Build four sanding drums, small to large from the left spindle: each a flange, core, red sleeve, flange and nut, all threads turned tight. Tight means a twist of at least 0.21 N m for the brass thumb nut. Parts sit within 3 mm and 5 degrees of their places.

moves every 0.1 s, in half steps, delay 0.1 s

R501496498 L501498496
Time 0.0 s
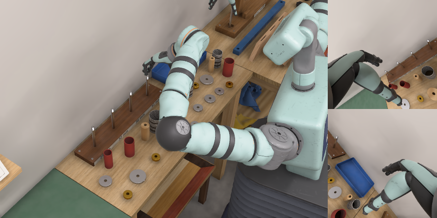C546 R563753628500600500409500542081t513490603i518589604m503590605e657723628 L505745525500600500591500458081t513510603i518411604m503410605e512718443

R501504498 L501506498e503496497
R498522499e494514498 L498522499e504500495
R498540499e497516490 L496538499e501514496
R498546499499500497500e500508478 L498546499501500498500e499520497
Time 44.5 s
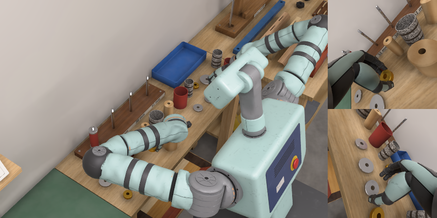C546 R566827602500600500400500508050t512508604i518570605m503571605e642737581 L497818515500600500580500440026t513481604i518442605m503443605e461762452

L462462504502510501500
R501496498 L461464506502510501500
L458466507500510500500
L457472506500510500500
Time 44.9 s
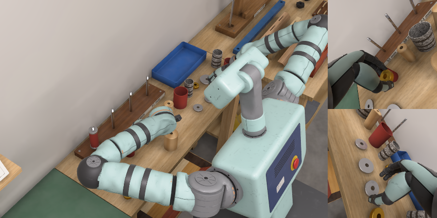C546 R566827602500600500400500508050t512508604i518570605m503571605e642737581 L488810516500600500575500434026t513481604i518443605m503443605e459760443

L455474506500510500500
L455474506500512500500
L453476505502512501500
L452480507502512501500
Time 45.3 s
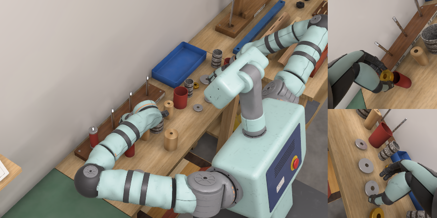C546 R566827602500600500400500508050t512508604i518570605m503571605e642737581 L478805518501600500569499428026t513481604i518442605m503443605e458760436

L452480507500512500500
L452480507500512500500
L452480507502512501500
L452480507501514503500
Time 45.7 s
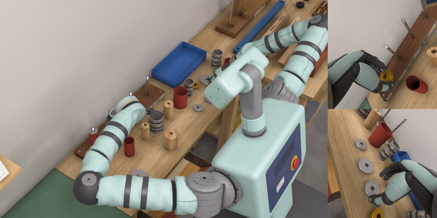C546 R566827602500600500400500508050t512508604i518570605m503571605e642737581 L466800520501600500561500421026t513481604i518442605m503443605e458761429

L450480506499514502500
L450480506500512500500
L441480509502514501500t500488497m501505498
L434484510502518501500
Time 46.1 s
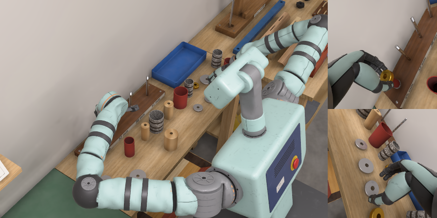C546 R566827602500600500400500508050t512508604i518570605m503571605e642737581 L456797522501600500554499416026t513481604i518443605m503443605e458761428

L448496507500514500500
L471508502
L490508498501502503500
hold
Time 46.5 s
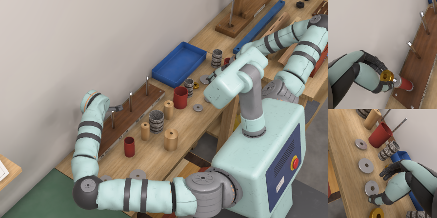C546 R566827602500600500400500508050t512508604i518570605m503571605e642737581 L446798523501600500547499412026t512481604i518443605m504443605e458764429

hold
hold
L501502498
L500506500
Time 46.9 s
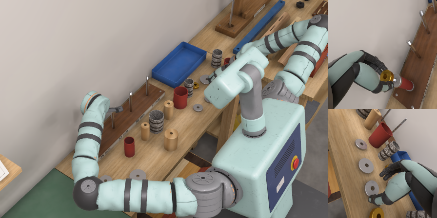C546 R566827602500600500400500508050t512508604i518570605m503571605e642737581 L446798523500600500546500411026t512481604i518443605m504443605e458764428

L502506501503500499500
L503508499
L501508496
L501508496
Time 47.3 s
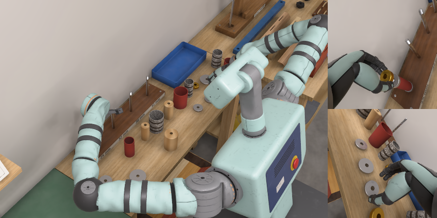C546 R566827602500600500400500508050t512508604i518570605m503571605e642737581 L446800523501600501546501411026t512481604i518443605m504443605e458766428

L501508498
L501508498500508500500
L501504498500546500500
L501498498498586499500t500490498i499506499m500503499
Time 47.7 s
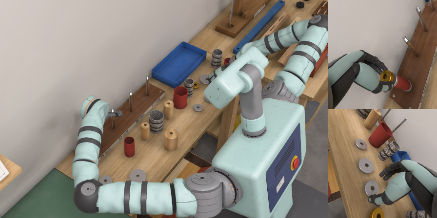C546 R566827602500600500400500508050t512508604i518570605m503571605e642737581 L446803523501600501540500408026t512481604i518443605m504443605e458767428

L501498498500604500500t500497500i500502500m500501500
L501498498502600501500t500501500i500499500m500499500
L501496498502564501500i500498500m500498500
Lt499501500i500498500m500497500
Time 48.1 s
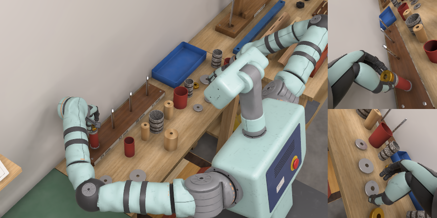C546 R566827601500600500400500508050t512508604i518570605m503571605e642737581 L446803523501600500471501404028t513483605i518442606m503443605e458772433

Lt499501500i500497500m500497500
Lt499505500i500493500m500493500
Lt500506500i500493500m500493500
Lt500504500
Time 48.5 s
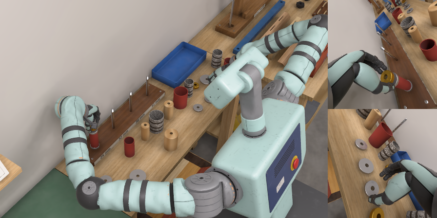C546 R566827601500600500400500508050t512508604i518570605m503571605e642737581 L446802523501600500467501406036t512486605i518437606m503437605e458773434

Lt500501500
Lt500495500i500503500m500503500
Lt501490499i499506499m500503500
Lt500497500i500503500m500502500
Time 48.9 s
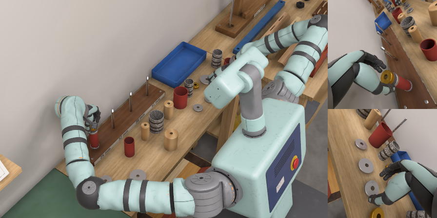C546 R566827602500600500400500508050t512508604i518570605m503571605e642737581 L446802523501600500467501406036t513485605i518437605m503436605e458773434

Lt500493499i500505499m500502500
L500496496t500501500i500499500m500501500
L498498484499502502500
L501500475
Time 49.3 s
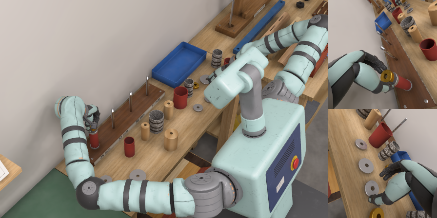C546 R566827602500600500400500508050t512508604i518570605m503571605e642737581 L446802523501600500467501406032t513483604i518439605m503437605e458773434

L521500468t500501500
L542500469
L537500504m501507499
L515498543m501506499
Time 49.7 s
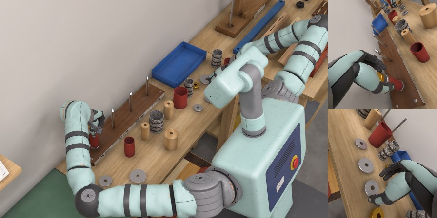C546 R566827602500600500400500508050t512508604i518570605m503571605e642737581 L451803518500600500466500406036t513484604i518437605m503435605e458773428

L484498545m500501500
L462498526
L452496518t498499500
L451496515t493495500
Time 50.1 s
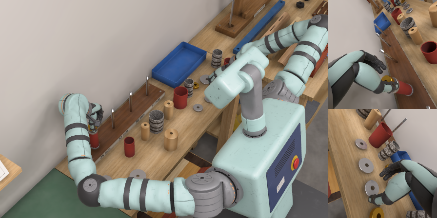C546 R566827601500600500400500508050t512508604i518570605m503571605e642737581 L447803526501600499467500406041t521491605i518437605m503438605e459773436

L457498489t492490499
L471498459t495492499
L511496455t499498500
L547496467
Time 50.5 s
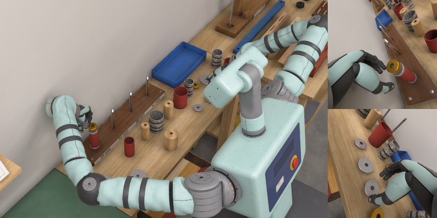C546 R566828602500600500400500508050t512508604i518570605m503571605e642737581 L440803523500600500466500406033t511483604i518437605m503438605e459773437

L563496471t501501500
L560496472t501501500i501508500
L541498505i501505500m501507499
L515498543i500501500m501505499
